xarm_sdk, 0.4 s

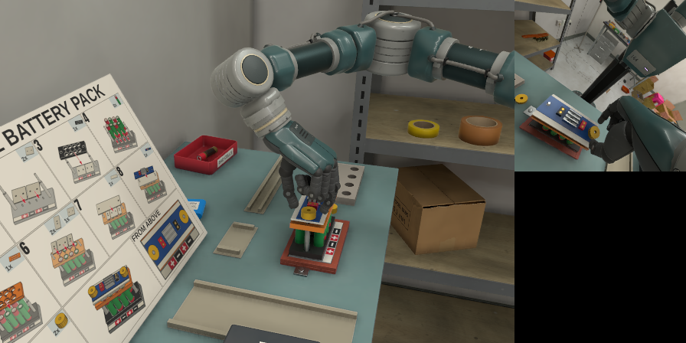R 450 -39 112, 0 1 -100, -100 -3 0, 19, tips 15 23 124, 15 71 126, 7 43 74, -10 40 66, -21 39 60. Base. Camera 289 666 517, 30 -85 -44, -94 -33 0
arm.set_servo_cartesian([449.6, -39.4, 111.6, 179.8, 0.3, -88.4])
arm.set_gripper_position(171)
arm.move_thumb(14.9, 23.0, 124.0)
arm.move_index(15.0, 71.3, 125.6)
arm.move_middle(6.6, 43.2, 73.8)
arm.move_ring(-9.8, 40.3, 65.7)
arm.move_little(-21.4, 38.8, 59.6)
base.move(0.0, 0.0, 0.0)

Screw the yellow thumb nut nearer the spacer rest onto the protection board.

arm.set_servo_cartesian([449.8, -39.8, 113.2, 179.8, -0.3, -41.2])
arm.move_thumb(15.1, 22.7, 124.0)
arm.move_index(15.0, 70.4, 125.6)
arm.move_middle(6.6, 43.3, 74.0)
arm.move_ring(-10.0, 40.6, 64.9)
arm.move_little(-21.3, 39.4, 59.4)
base.move(0.0, -0.1, 0.0)
